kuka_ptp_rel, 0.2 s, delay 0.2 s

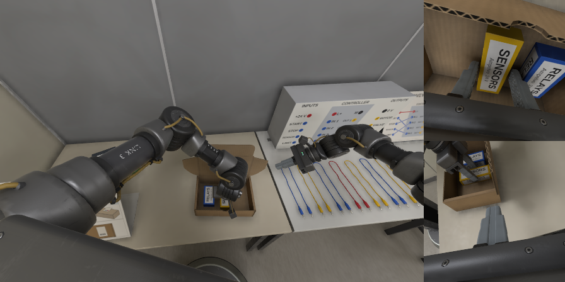R joints 71 33 -89 64 -59 38 20, 568 -171 954, -18 75 -64, 97 23 0, 0. L joints 75 -5 -124 91 -64 -32 21, 451 36 819, 30 7 -95, -22 97 0, 48. Torso joints 849. Base. Camera 127 18 1543, 65 16 -74, 23 -97 0

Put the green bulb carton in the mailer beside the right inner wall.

R: PTP_REL {A1 -0.01, A2 -0.25, A3 -0.18, A4 -0.48, A5 0.01, A6 0.17, A7 -0.19}
L: PTP_REL {A1 6.99, A2 -2.03, A3 -5.03, A4 11.19, A5 -0.72, A6 4.30, A7 9.98}
SET_torso({t1 0.9})
